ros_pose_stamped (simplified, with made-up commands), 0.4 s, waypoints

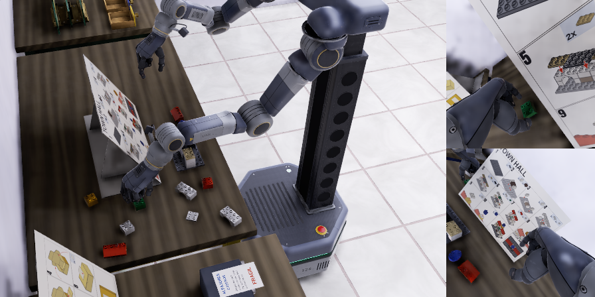R 524 -161 184, 0 0 -100, 94 35 0, 35, tips 15 12 124, 15 81 126, 6 44 75, -9 40 66, -21 39 59. L 663 273 44, -1 0 -100, -98 -19 1, 31, tips 15 -15 124, 15 -78 126, 6 -44 74, -10 -41 66, -22 -39 60. Base. Camera 732 1346 1243, -22 -69 -69, -96 29 1
right_pose: {position: {x: 0.5236, y: -0.1609, z: 0.1838}, orientation: {x: -0.571, y: -0.821, z: 0.000, w: 0.000}}
right_gripper: {position: 0.0349}
right_thumb: {thumb_x: 0.0150, thumb_y: 0.0123, thumb_z: 0.1245}
right_index: {index_x: 0.0149, index_y: 0.0809, index_z: 0.1256}
right_middle: {middle_x: 0.0062, middle_y: 0.0435, middle_z: 0.0746}
right_ring: {ring_x: -0.0094, ring_y: 0.0402, ring_z: 0.0659}
right_little: {little_x: -0.0210, little_y: 0.0392, little_z: 0.0593}
left_pose: {position: {x: 0.6627, y: 0.2730, z: 0.0442}, orientation: {x: 0.770, y: -0.638, z: -0.002, w: 0.002}}
left_gripper: {position: 0.0312}
left_thumb: {thumb_x: 0.0151, thumb_y: -0.0148, thumb_z: 0.1242}
left_index: {index_x: 0.0148, index_y: -0.0783, index_z: 0.1256}
left_middle: {middle_x: 0.0062, middle_y: -0.0436, middle_z: 0.0742}
left_ring: {ring_x: -0.0103, ring_y: -0.0406, ring_z: 0.0661}
left_little: {little_x: -0.0215, little_y: -0.0392, little_z: 0.0599}
base: {forward: 0.0000, left: 0.0000, turn_left: 0.000}

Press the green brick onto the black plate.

right_pose: {position: {x: 0.5239, y: -0.1609, z: 0.1836}, orientation: {x: -0.571, y: -0.821, z: -0.001, w: 0.000}}
right_gripper: {position: 0.0351}
right_thumb: {thumb_x: 0.0150, thumb_y: 0.0117, thumb_z: 0.1245}
right_index: {index_x: 0.0150, index_y: 0.0811, index_z: 0.1256}
right_middle: {middle_x: 0.0057, middle_y: 0.0435, middle_z: 0.0743}
right_ring: {ring_x: -0.0094, ring_y: 0.0402, ring_z: 0.0660}
right_little: {little_x: -0.0216, little_y: 0.0393, little_z: 0.0587}
left_pose: {position: {x: 0.6632, y: 0.2738, z: 0.0222}, orientation: {x: 0.771, y: -0.637, z: -0.002, w: 0.002}}
left_gripper: {position: 0.0208}
left_thumb: {thumb_x: 0.0151, thumb_y: -0.0206, thumb_z: 0.1242}
left_index: {index_x: 0.0149, index_y: -0.0694, index_z: 0.1256}
left_middle: {middle_x: 0.0062, middle_y: -0.0436, middle_z: 0.0743}
left_ring: {ring_x: -0.0104, ring_y: -0.0407, ring_z: 0.0653}
left_little: {little_x: -0.0215, little_y: -0.0387, little_z: 0.0597}
base: {forward: 0.0000, left: 0.0002, turn_left: 0.000}
